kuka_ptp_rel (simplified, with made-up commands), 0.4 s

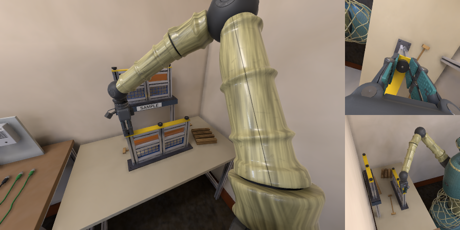R joints 146 18 32 106 142 57 136, 698 -97 282, 0 0 -100, 100 -6 0, 28. Torso joints 555. Base. Head -31 30. Camera 128 -47 679, 74 -44 -50, -51 -86 0

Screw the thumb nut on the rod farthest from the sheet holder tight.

PTP_REL {A1 0.01, A2 -0.07, A3 -0.12, A4 -0.04, A5 0.14, A6 -0.03, A7 0.41}
GRIP(38.7)
